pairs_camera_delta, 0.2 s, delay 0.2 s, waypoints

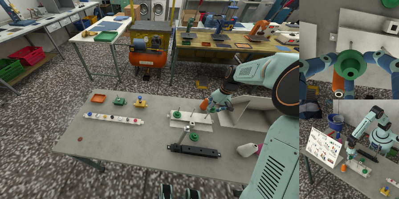R 385 53 675, 0 65 76, -88 -36 30, 48, tips 0 -30 146, 29 17 146, -27 16 147. Base. Camera 1483, 0 -65 -76

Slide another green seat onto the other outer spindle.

position x=+0 y=+20 z=+23 rotation rx=+0.0 ry=+0.6 rz=+0.0 grip=-15 thumb thumb_x=+0 thumb_y=+9 thumb_z=-3 index index_x=-14 index_y=-6 index_z=-4 middle middle_x=+14 middle_y=-8 middle_z=-5 | base forward=+0 left=+0 turn_left=+0.0
